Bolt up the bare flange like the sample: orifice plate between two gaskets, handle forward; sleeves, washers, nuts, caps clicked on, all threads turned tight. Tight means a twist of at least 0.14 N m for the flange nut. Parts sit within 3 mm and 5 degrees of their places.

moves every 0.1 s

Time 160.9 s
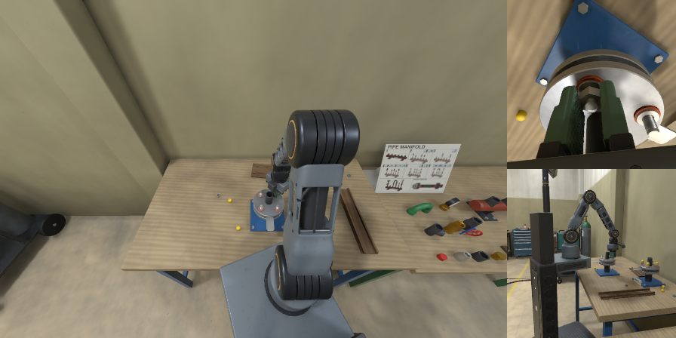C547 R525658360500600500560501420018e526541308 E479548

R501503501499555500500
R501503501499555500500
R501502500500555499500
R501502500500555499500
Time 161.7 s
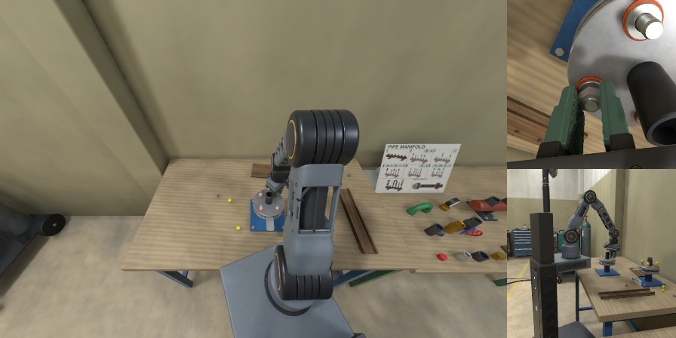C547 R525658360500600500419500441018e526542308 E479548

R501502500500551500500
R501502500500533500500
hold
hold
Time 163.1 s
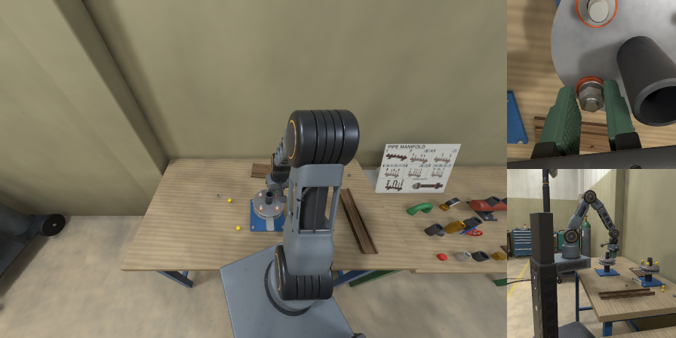C547 R525658360500600500403500476025e526541308 E479548

hold
R500500500500492500500
R501501500500472500500
R501502500500454500500
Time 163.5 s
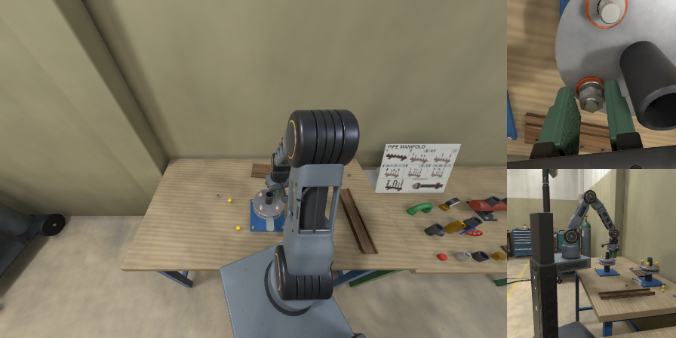C547 R525658360500600500409500459025e526542308 E479548

R500501500500446500500
R500500500500445500500
R500500500500445500500
R500500500500445500500
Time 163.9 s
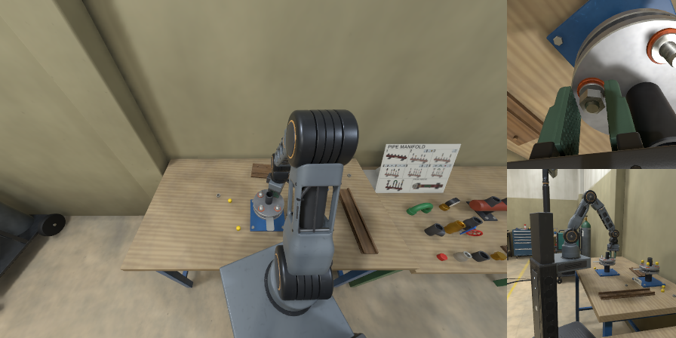C547 R525658360500600500465500406025e526542308 E479548

R500500500500445501500
R500500500500445501500
R500500500500445500500
R500500500500445500500
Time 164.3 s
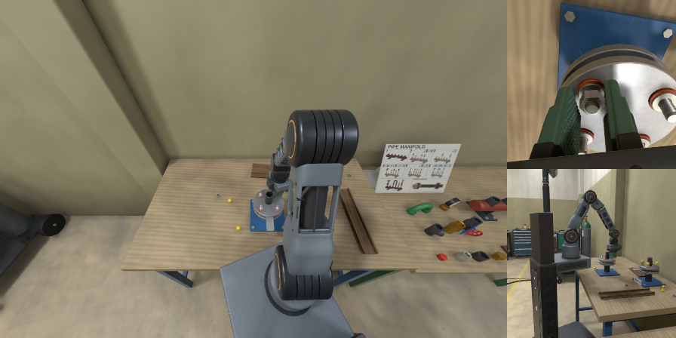C547 R525658360500600500534500406025e526542308 E479548

R500499500500445500500
R500499500500445501500
R500500500500445501500
R500500500501445500500
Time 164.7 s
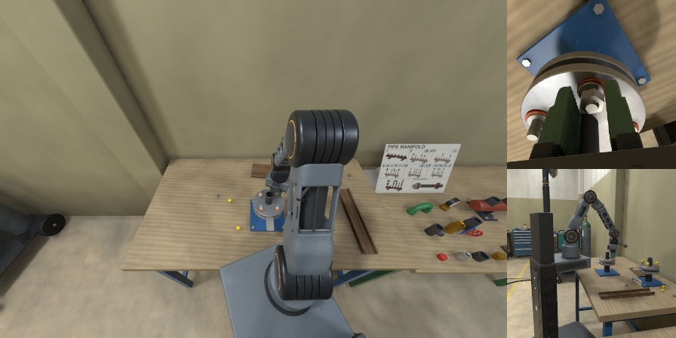C547 R525658360500600500595500469025e526542308 E479548

R500500500501444500500
R500500499500444500500
R500500500500445500500
R500500500500445500500
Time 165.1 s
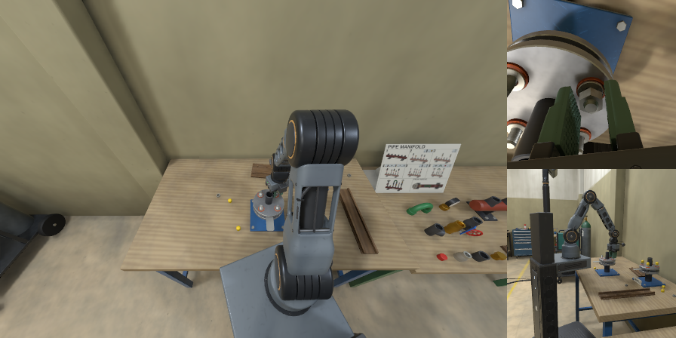C547 R525658360500600500588500548025e526542308 E479548

R500499500500445500500
R500499500500445500500
R500500500500445501500
R500500500500445501500
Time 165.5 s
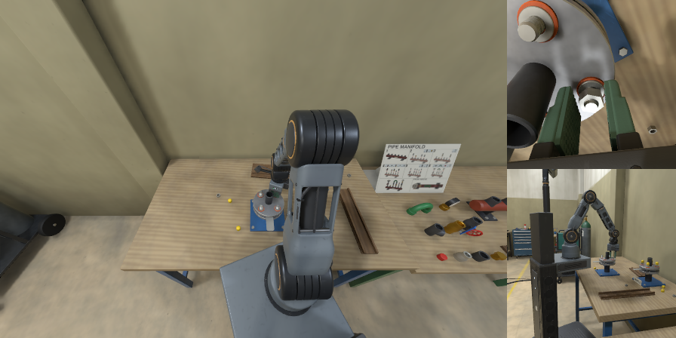C547 R525658360500600500527500596025e526542308 E479548

R501500500501445500500
R500500500501445500500
R500500500500445500500
R500499501500453500500
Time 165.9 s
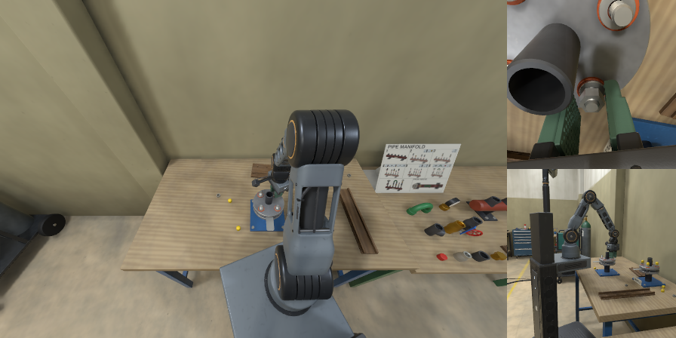C547 R525658360500600500449500586025e526542308 E479548

R500500500500474500500
hold
hold
hold
R500499500500500500475
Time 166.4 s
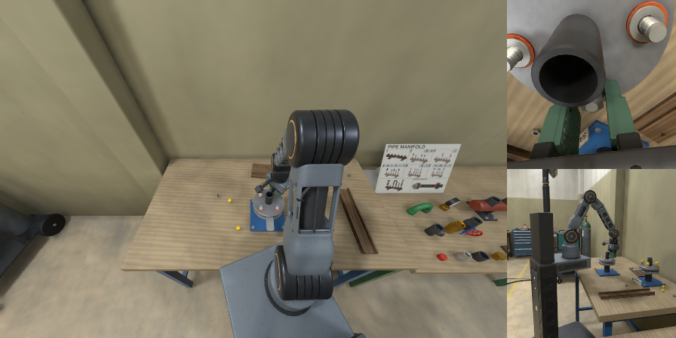C547 R525658360500600500431500572025e526542308 E479548

hold
hold
hold
hold
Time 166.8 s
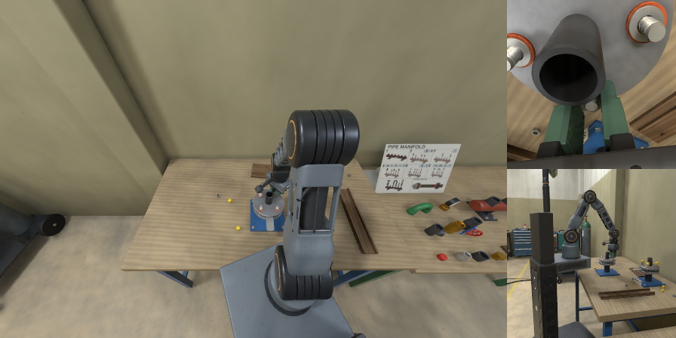C547 R525658360500600500431500572018e526541308 E479548

hold
R500500500500508500500
R500500500500529500500
R500501500500547500500
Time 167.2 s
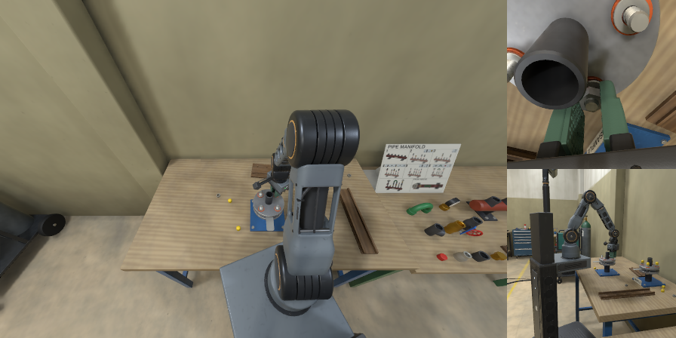C547 R525658360500600500453500588018e526541308 E479548

R500501500500554500500
R500501500500555500500
R500501500500555500500
R500501500499555500500
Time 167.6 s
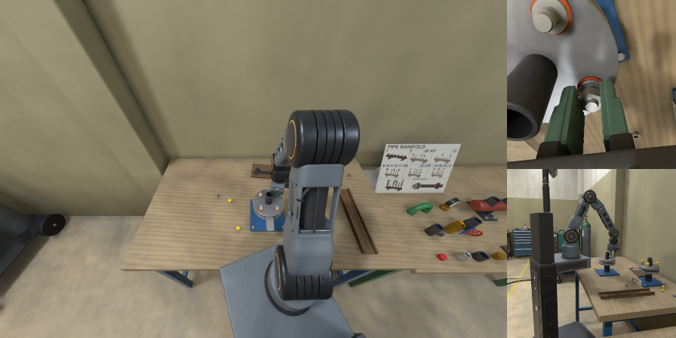C547 R525658360500600500530500595018e526541308 E479548

R500501500499555500500
R500501500499555500500
R500501500500555500500
R500501500500555500500
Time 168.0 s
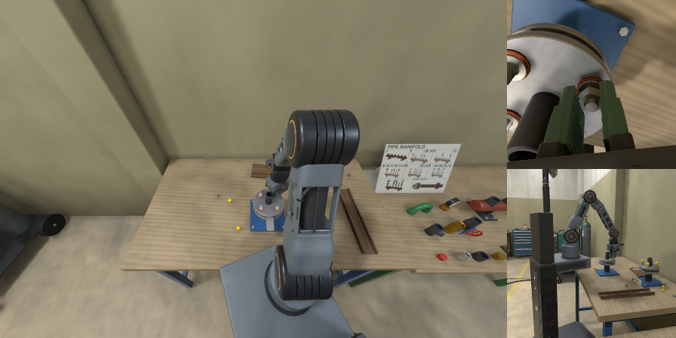C547 R525658360500600500585500553018e526541308 E479548

R500501500499555500500
R500501500499555500500
R501501500499555500500
R501501500500555500500
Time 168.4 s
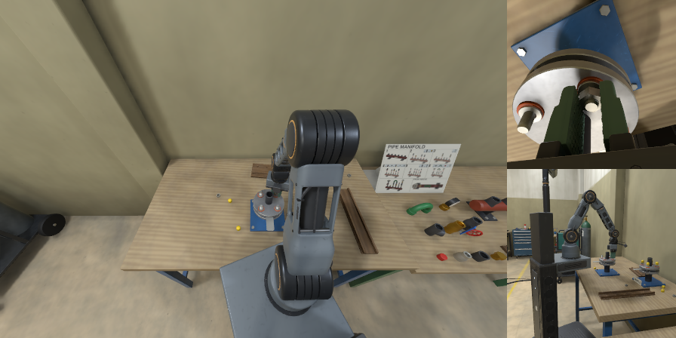C547 R525658360499600500594500466018e526541308 E479548

R501501500500555499500
R501501500499555499500
R501501500499555500500
R501500500500555500500
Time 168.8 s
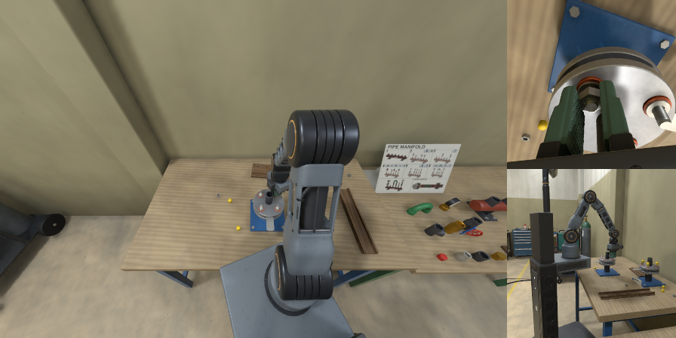C547 R525658360500600500549500413018e526542308 E479548

R501500500500555499500
R501500500500555499500
R501500500500555500500
R501500500499555500500
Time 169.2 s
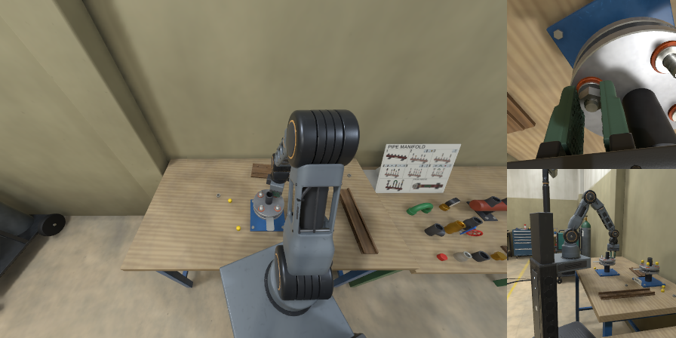C547 R525658360500600500462500408018e526541308 E479548

R501500500499555500500
R501500500500555499500
R501500500500555499500
R501500500500547500500
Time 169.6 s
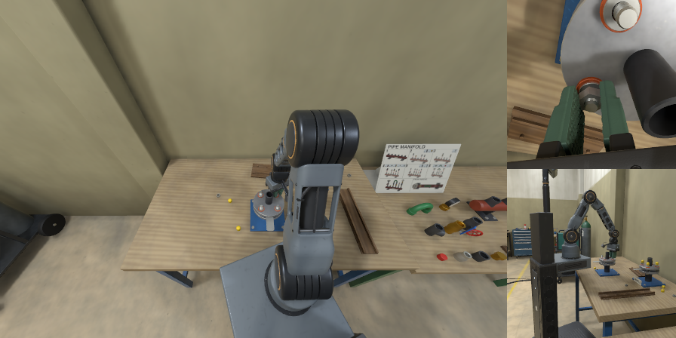C547 R525658360500600500407500462018e526542308 E479548

R501500500500526500500
hold
hold
R501500500500500500510
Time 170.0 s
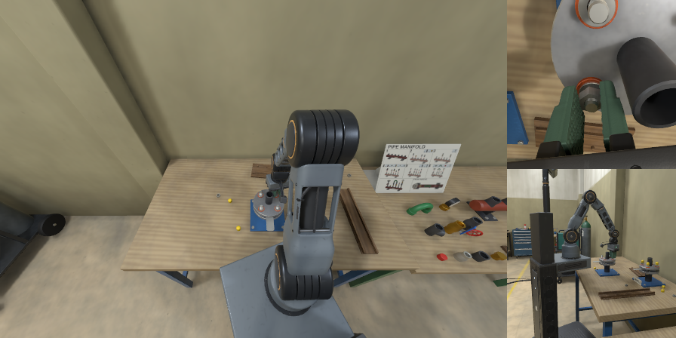C547 R525658360500600500403500476018e526542308 E479548

R501500500500500500507
hold
hold
R499500500500498500500
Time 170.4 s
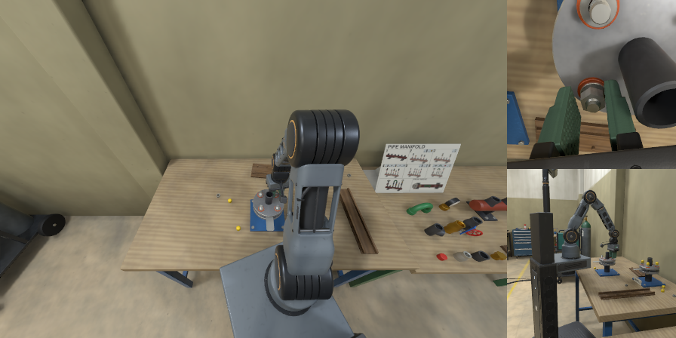C547 R525658360500600500403500476025e526542308 E479548

R499500500500482500500
R500500500500460500500
R500500500500448500500
R500500500500445500500
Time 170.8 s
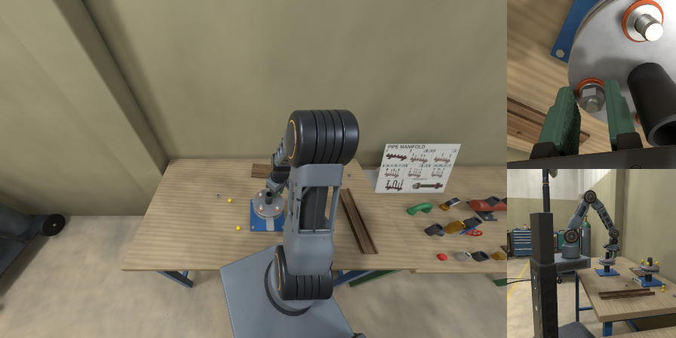C547 R525658360500600500432500427025e526542308 E479548

R500500500500445500500
R500500500500445500500
R500500500500445500500
R500500500500445501500
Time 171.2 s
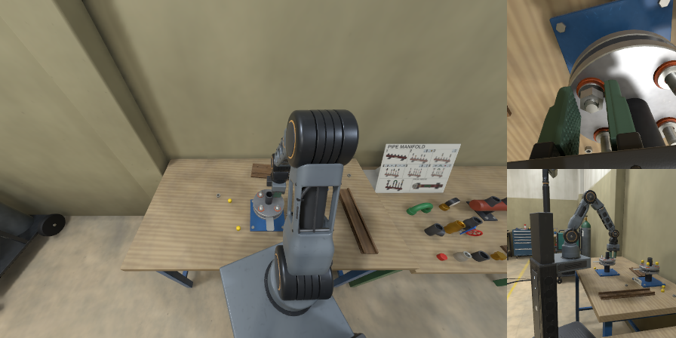C547 R525658360500600500505500400025e526542308 E479548

R500500500500445501500
R501500500500445500500
R500500500501445500500
R500500500500445500500
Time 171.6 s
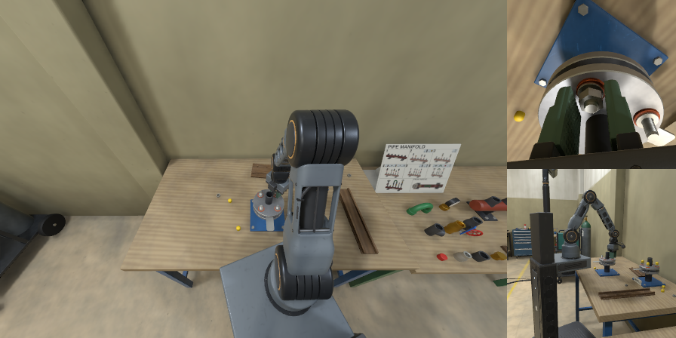C547 R525658360500600500569500428025e526542308 E479548

R500500500500445500500
R500500501500445500500
R500500500500445501500
R500500500500445501500
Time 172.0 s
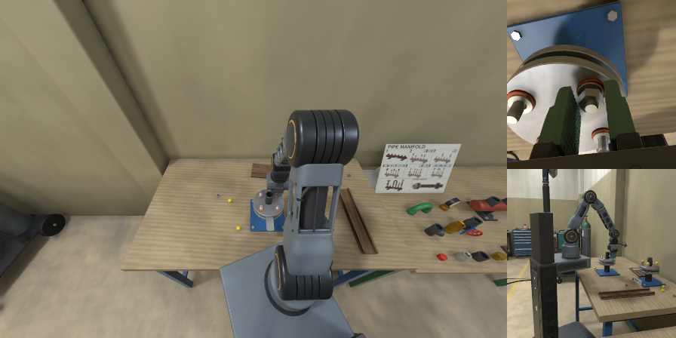C547 R525658360500600500600500499025e526542308 E479548

R500500500500445500500
R500500500501445500500
R500500500500445500500
R500500500500445500500
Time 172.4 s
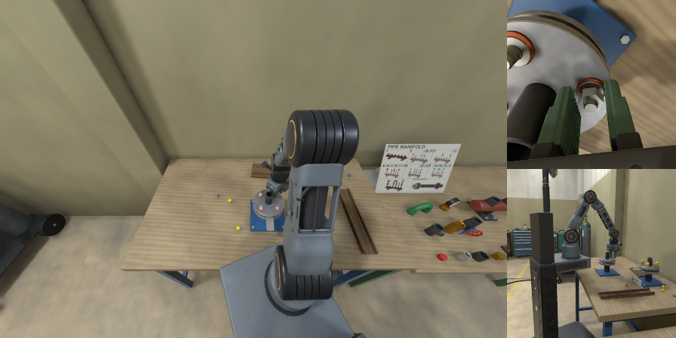C547 R525658360500600500562500578025e526542308 E479548

R500500500500445500500
R500500500500445500500
R500500500500445500500
R500500500500445501500
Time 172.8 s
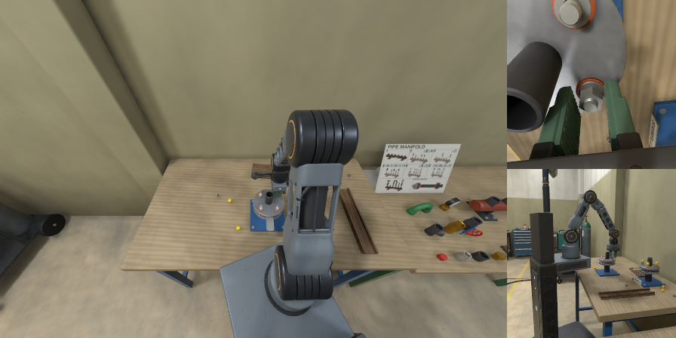C547 R525658360500600500497500600025e526542308 E479548

R500500500500445501500
R500500500501446500500
R500500500501463500500
R500500500500485500500
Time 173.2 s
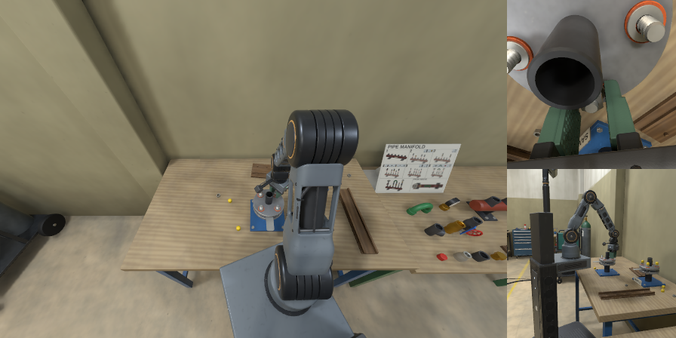C547 R525658360500600500431500572025e526542308 E479548

R501500500500497500500
R500500500
R500500500500500500475
hold
R500500500
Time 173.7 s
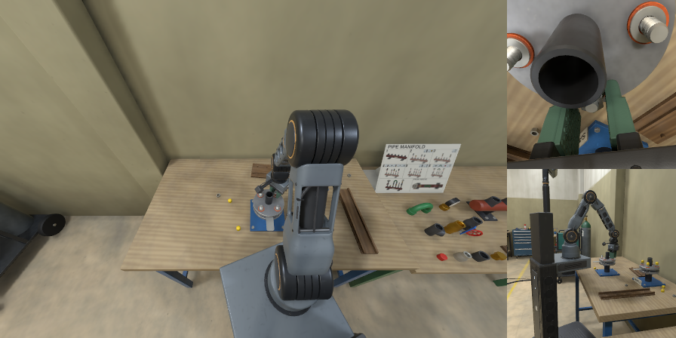C547 R525658360500600500430500572025e526542308 E479548

hold
hold
hold
R500499500500502500500
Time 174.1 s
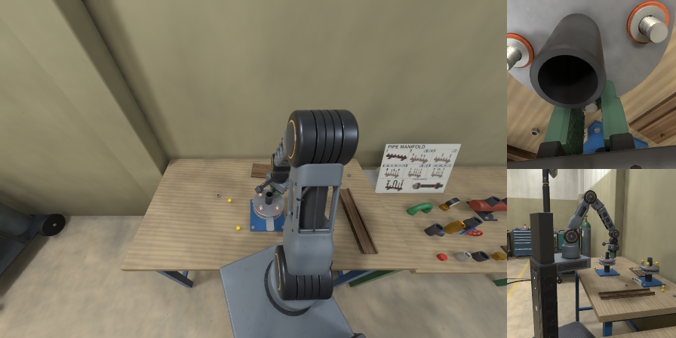C547 R525658360500600500430500572018e526542308 E479548

R500500500500518500500
R500500500500539500500
R500500500500552500500
R500500500500555500500
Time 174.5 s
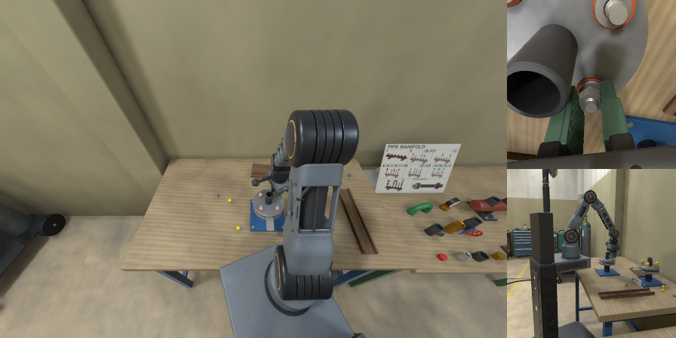C547 R525658360500600500461500592018e526542308 E479548

R500500500500555500500
R500500500499555500500
R500500500499555500500
R500500500500555500500
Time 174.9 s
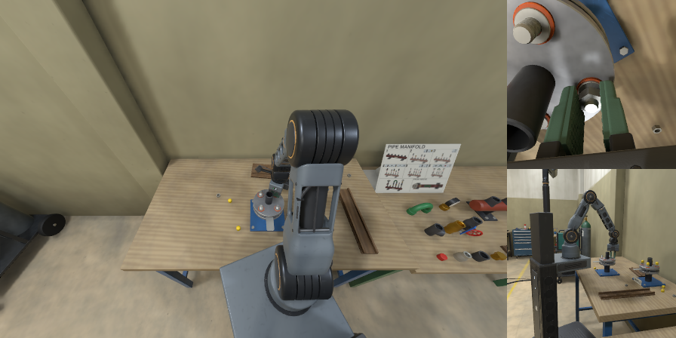C547 R525658360500600500549500587018e526542308 E479548

R500500501500555500500
R500500501499555500500
R500500501500555500500
R500500501500555500500
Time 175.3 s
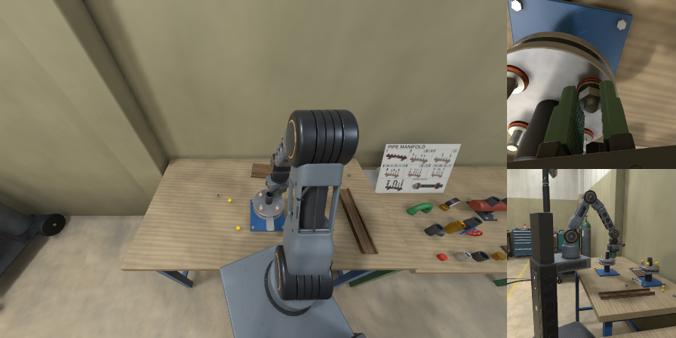C547 R525658360500600500594500535018e526542308 E479548

R500500501500555500500
R500500501500555499500
R501500501500555499500
R501500501500555500500
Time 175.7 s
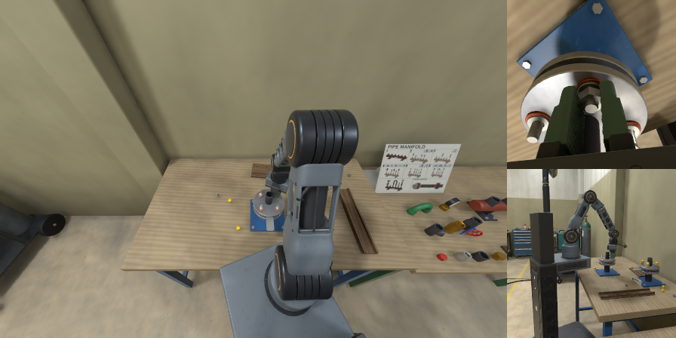C547 R525658359500600500585500448018e526542308 E479548

R501500501500555500500
R501500501500555500500
R501500501500555500500
R501500501499556500500
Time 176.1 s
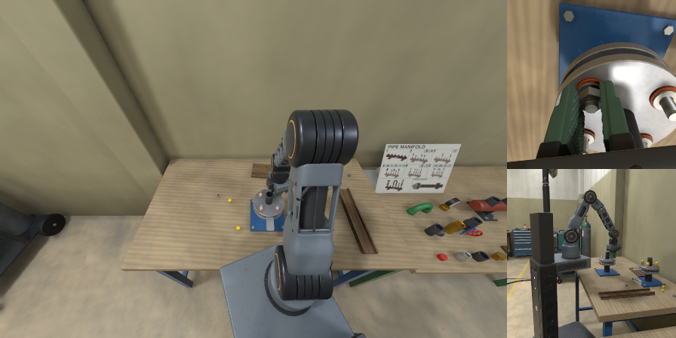C547 R525659360500600500532500405018e526542308 E479548

R501500500499556500500
R501500500500555499500
R501500500500555499500
R501500500499555500500
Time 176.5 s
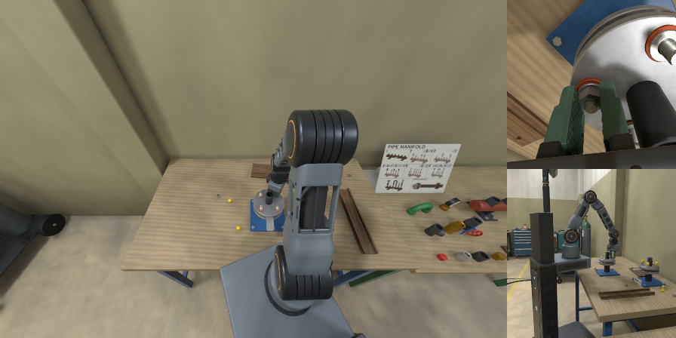C547 R525659360500600500453500412018e526542308 E479548

R501500500499555500500
R501500500499554499500
R501500499500537499500
R501500499500516500500
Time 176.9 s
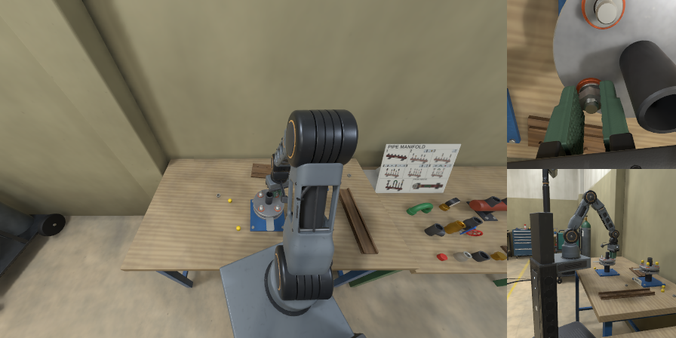C547 R525659360500600500405500470018e526542308 E479548

hold
hold
R501500499500499500510
R501500499500499500507
hold
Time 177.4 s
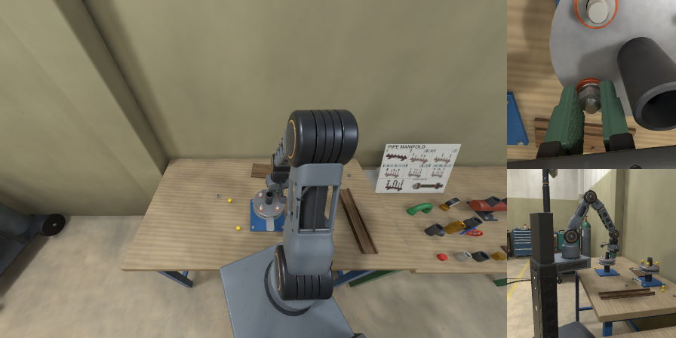C547 R525659360500600500403500476018e526542308 E479548

hold
hold
hold
R499499501500498500500
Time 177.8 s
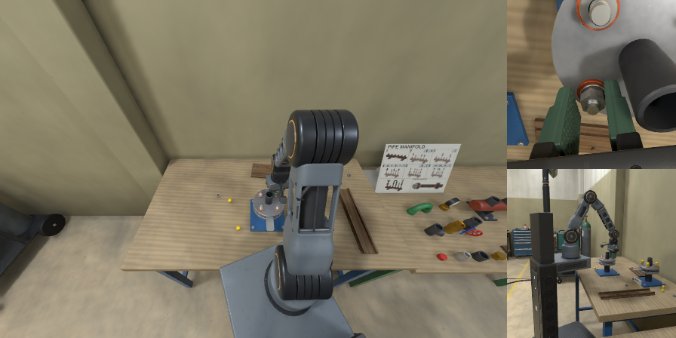C547 R525659360500600500403500476025e526542308 E479548

R500499500500482500500
R500500500500461500500
R500500500500448500500
R500500500500445500500
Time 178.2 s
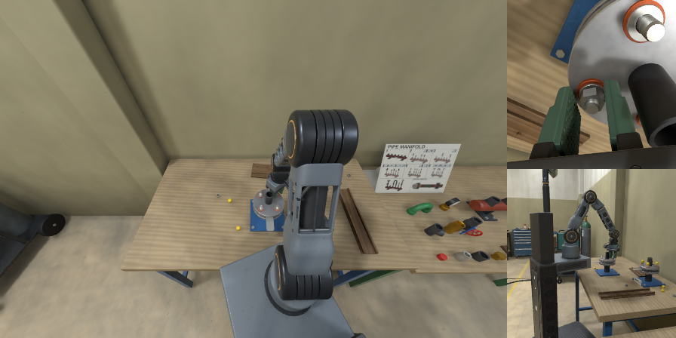C547 R525658360500600500432500427025e526542308 E479548

R500500500500445500500
R500500500500445500500
R500500500500445501500
R500500500500445501500
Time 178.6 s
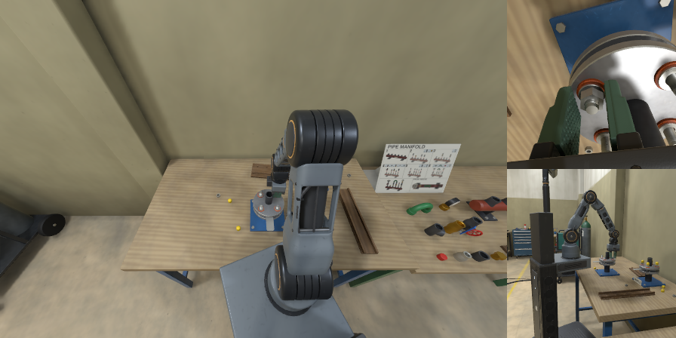C547 R525658360500600500505500400025e526542308 E479548

R500500500500445500500
R500500500500445500500
R500500500500445500500
R500500500500445501500
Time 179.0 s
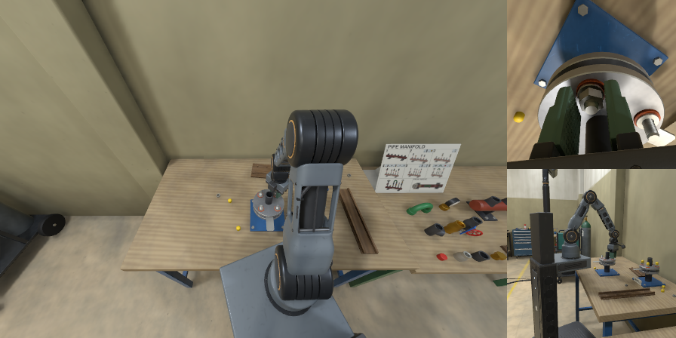C547 R525658360500600500576500435025e526542308 E479548

R500500500500445501500
R500500500501445500500
R500500500501445500500
R500500500500445500500
